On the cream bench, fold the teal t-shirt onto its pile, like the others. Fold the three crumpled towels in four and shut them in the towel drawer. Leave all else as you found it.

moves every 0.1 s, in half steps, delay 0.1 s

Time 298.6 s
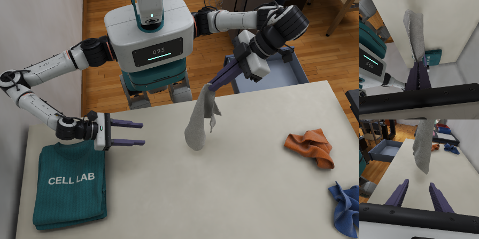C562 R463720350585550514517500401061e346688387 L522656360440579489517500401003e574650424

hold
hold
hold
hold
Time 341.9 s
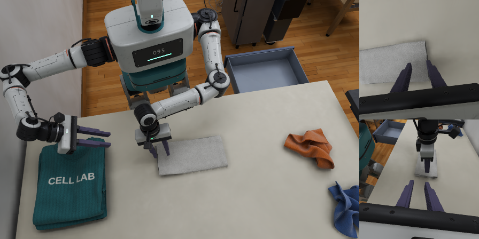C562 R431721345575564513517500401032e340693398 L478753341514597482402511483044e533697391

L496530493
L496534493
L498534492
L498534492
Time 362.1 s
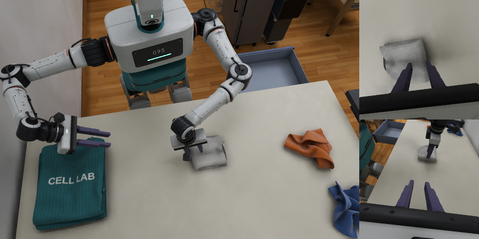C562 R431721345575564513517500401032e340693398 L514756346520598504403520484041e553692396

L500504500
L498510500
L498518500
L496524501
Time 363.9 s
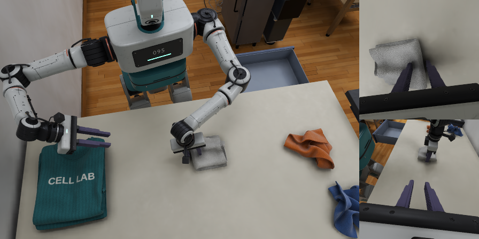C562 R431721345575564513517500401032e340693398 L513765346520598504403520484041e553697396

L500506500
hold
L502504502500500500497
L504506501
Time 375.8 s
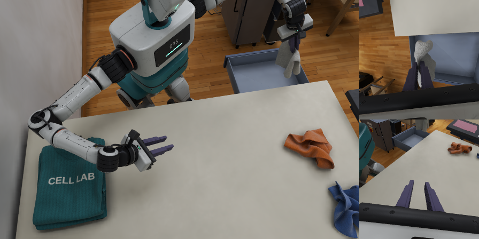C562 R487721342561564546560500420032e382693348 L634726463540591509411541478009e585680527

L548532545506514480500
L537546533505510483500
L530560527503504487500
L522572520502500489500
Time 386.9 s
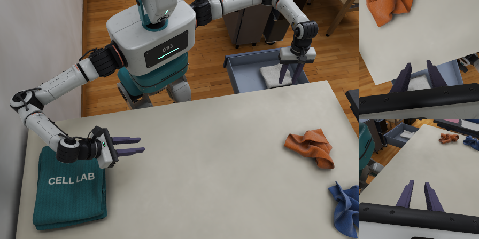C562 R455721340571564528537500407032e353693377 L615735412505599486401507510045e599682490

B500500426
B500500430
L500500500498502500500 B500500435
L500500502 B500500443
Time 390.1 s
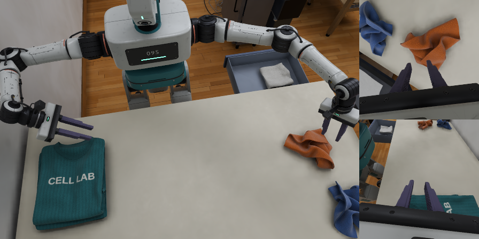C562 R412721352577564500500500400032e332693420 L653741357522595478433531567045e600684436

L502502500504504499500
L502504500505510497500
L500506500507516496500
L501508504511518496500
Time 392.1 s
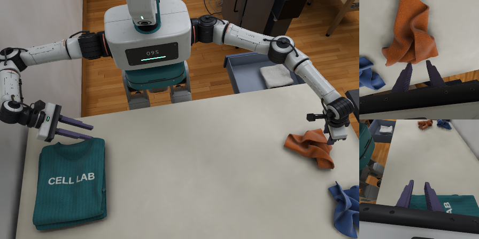C562 R412721352577564500500500400032e332693420 L655750358534594501504498600042e595686422

L502506500509516496497
L502504502505512497500
hold
hold
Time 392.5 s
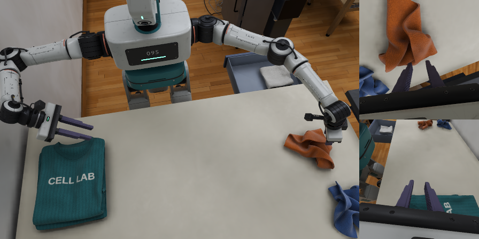C562 R412721352577564500500500400032e332693420 L656752358536593503514491599039e595686422

L500500500500500500500
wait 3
L500504500
L498510500
L496518499
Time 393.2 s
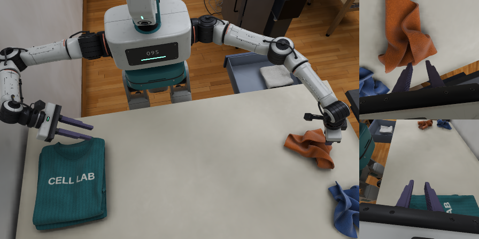C562 R412721352577564500500500400032e332693420 L656752358536593503514492599039e595687422

L494524499
L494526499
L494526499
L494520499
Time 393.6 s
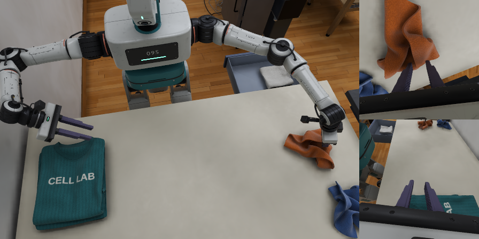C562 R412721352577564500500500400032e332693420 L654758358537593503514491599039e595689423

L496514501
hold
L500502500
hold
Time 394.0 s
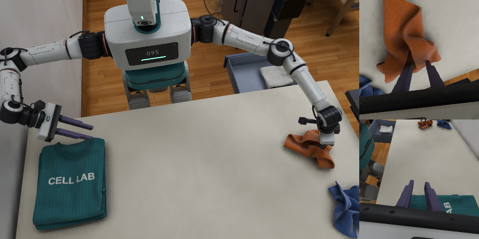C562 R412721352577564500500500400032e332693420 L654760358537593503514492599039e595689423

hold
L500504500
L500508500500500500496
L500506502
L501502504502500500490
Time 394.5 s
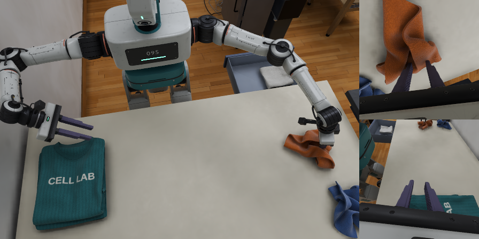C562 R412721352577564500500500400032e332693420 L654761358537593503514492599035e595690423

L501500504
L501502504500500500496
L501502506
L501500506500500500495
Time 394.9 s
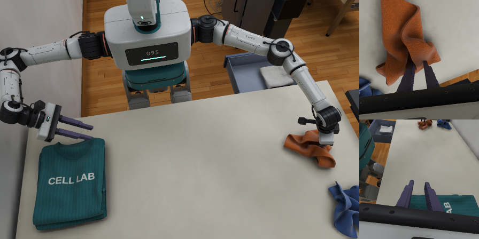C562 R412721352577564500500500400032e332693420 L654761359537593503514491599026e596690424

L501500506
L501500506500500500495
L501500506
L501500504500500500494
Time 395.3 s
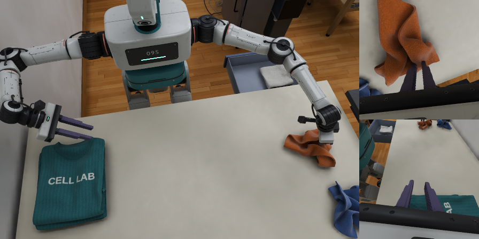C562 R412721352577564500500500400032e332693420 L654761361537593503514491599016e597690426

L501500504
L501500504500500500495
L501500504
L501500504500500500494
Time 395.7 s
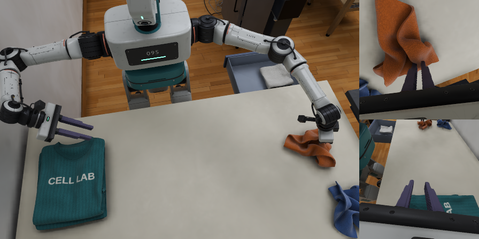C562 R412721352577564500500500400032e332693420 L654761361537593503514491599012e597690427

L501500506
L501500506
hold
hold
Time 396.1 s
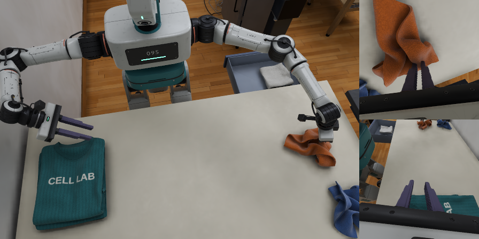C562 R412721352577564500500500400032e332693420 L655761362537593503514491599012e598689428

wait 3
L498492500
L496480501
L494468501
L490458502
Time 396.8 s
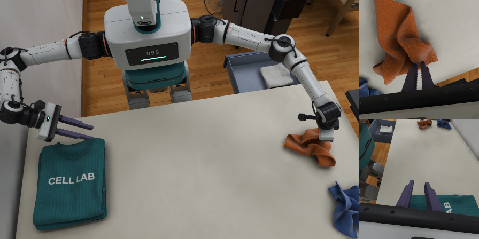C562 R412721352577564500500500400032e332693420 L654758362537593503514491599011e598688429

L488454500500500502500
L486456501500498502500
L484458499501496504500
L484456499499496506500
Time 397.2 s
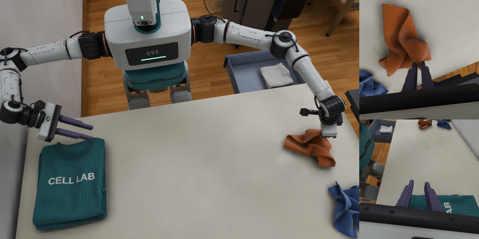C562 R412721352577564500500500400032e332693420 L651748363536593503513492599011e598684430

L482458500498494509500
L480458500500494508500
L477458498499494506500e495476495
L477460498499496506500
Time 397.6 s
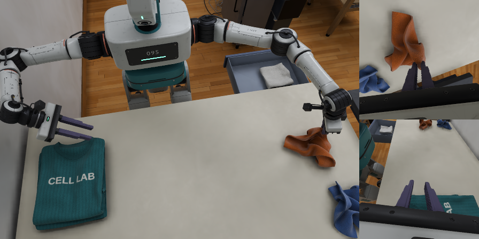C562 R412721352577564500500500400032e332693420 L646737362530595503509494599005e597680429

L480470500499496506500
L485480499
L494490499500498502500
hold
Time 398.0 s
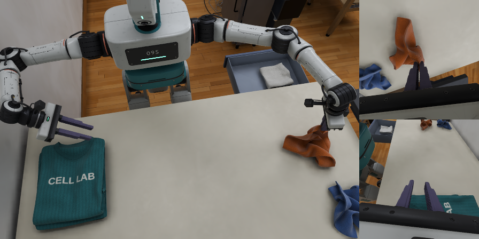C562 R412721352577564500500500400032e332693420 L643732362527596503508494600005e597678429

hold
L500500500
hold
hold
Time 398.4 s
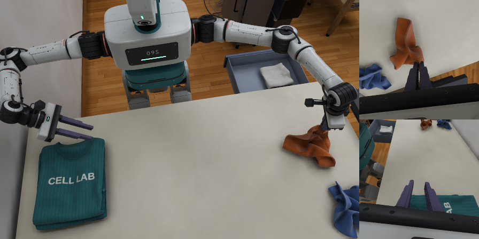C562 R412721352577564500500500400032e332693420 L643732362527596504507494600005e597678429

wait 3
L492486500496500503500
R502500500500498498500 L484470501495498507500
R504500499500496498500 L474456503494498511500
R505500497 L465446501492498512500
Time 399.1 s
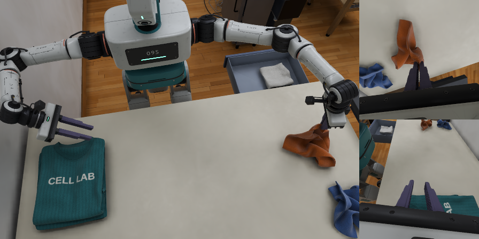C562 R413721352577564501502500400032e332692419 L640726363522598501507498600005e597676430

R507500496500496498500 L460438502493496514500
R510500498502496498500 L455436501491494516500
R512500498502496498500 L451436500491496516500
R512500500500496498500 L451438502491496516500
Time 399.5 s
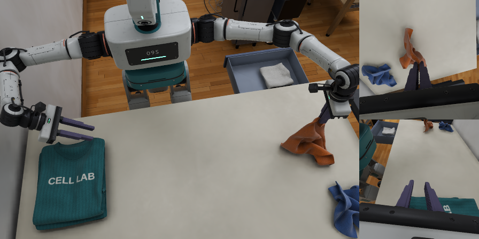C562 R414721351578563504504501400032e333690417 L631714363513599495503505600005e597672432

R512500500499496496500 L449442502491496516500
R514500497499494496500 L447444501491496516500
R514500497500494498500 L445446501491496516500
R516500497500496498500 L443450501491496516500
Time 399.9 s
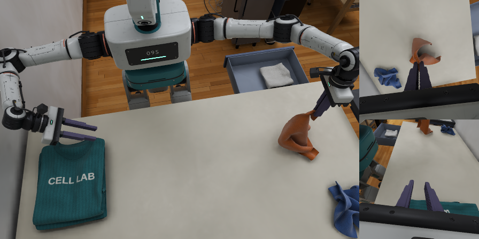C562 R417721351579561507508500400032e333688414 L620701363501599488499512599005e596669434

R516500497502498498500 L444452503493496514500
R518502498502498498500 L443456501494496511500
R520502498499498496500 L439456502496496509500e494476511
R522500498 L437456503498496509500e491466514
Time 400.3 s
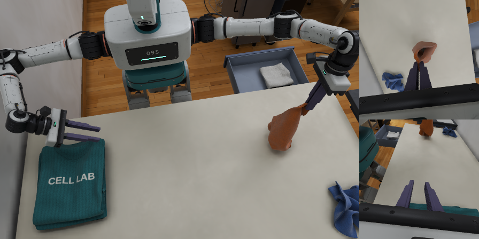C562 R421721350580560509510500401032e334687411 L607691364492598482495517598005e596666436

R524500497500498498500 L434454505498496509500e490470512
R526502497502498498500 L431458504496498509500e492474512
R528502498501500496500 L431462504496496509500e492474510
R528500498499500496500 L429462502498496509500e491478506
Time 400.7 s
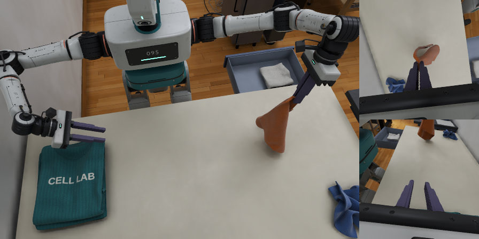C562 R427721349581558510512500401032e336685408 L592681364487597479491520598005e594659439

R528502498 L427464503498498509500
R532502498500498498500 L427466501496498509500
R534502497501498496500 L427472501496496509500
R533502500 L427476501498496509500
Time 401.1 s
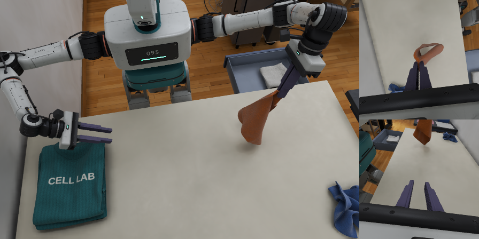C562 R434722349582556511513500401032e337683404 L576674365482596477487521597005e592656439

R530502498500500498500 L426480499498498509500
R531502500499500496500 L426484497495498507500
R533504500501498496500 L428488496495496507500e492486500
R533504500501498496500 L425492495
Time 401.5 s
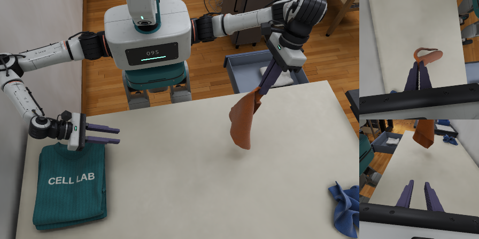C562 R441723349583554511513500401032e340682400 L560670365478594474484523596005e590654438

R533502500501498494500e513488481 L425494493499500504500
R535504501501498494500 L425492493497498505500
R537504501499498494500 L425494493497498505500
R535506501 L425496493497498505500
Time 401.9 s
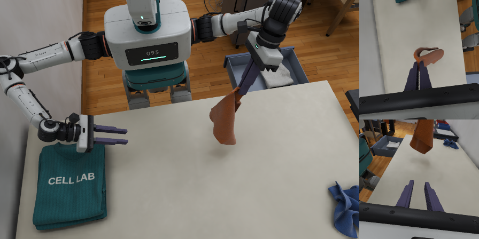C562 R449723349585551514516500401032e343680396 L543668363476593472481524595005e587650435

R533506501501500496500 L429496490
R531504502501498494500 L435496491496500503500e479480488
R527504501 L447498492
R519504502502500498500 L462498495499500504500
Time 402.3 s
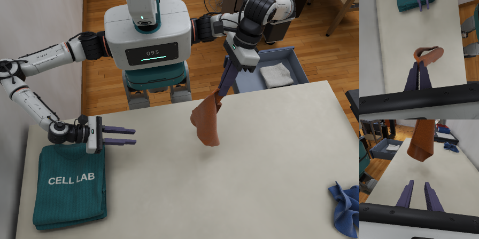C562 R456725349587548515517500401032e345680391 L528667361475592470480526595005e583646432

R511500502 L479500498
hold
hold
hold
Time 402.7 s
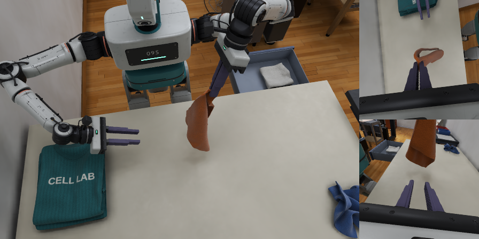C562 R458725349587547515517500401032e346680391 L524667361473591470480526595005e582646431

hold
hold
hold
hold
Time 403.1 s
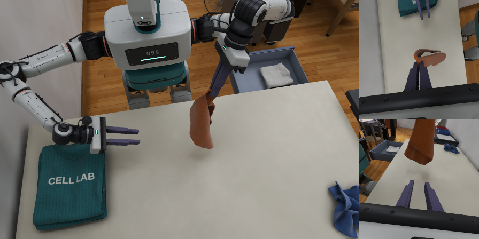C562 R458725349587547515517500401032e346680391 L524667361473591470480526595005e582646431

hold
hold
hold
hold
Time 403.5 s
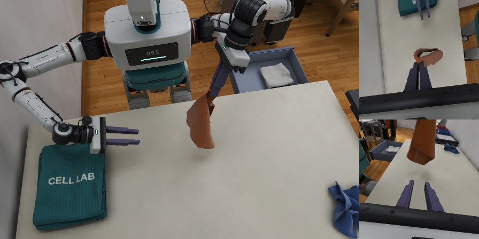C562 R458725349587547515517500401032e346680391 L524667361473591470480526595005e582646431

hold
hold
hold
hold
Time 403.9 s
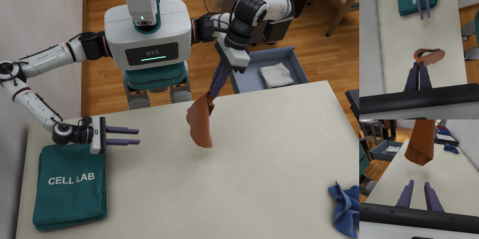C562 R458725349587547515517500401032e346680391 L524667361473591470480526595005e582646431

hold
hold
hold
hold
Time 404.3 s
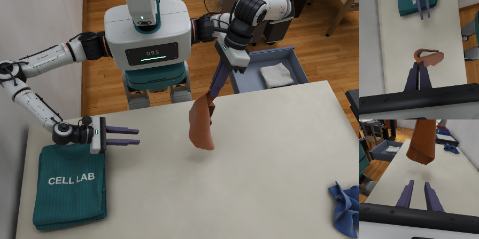C562 R458725349587547515517500401032e346680391 L524667361473591470480526595005e582646431

hold
hold
hold
hold
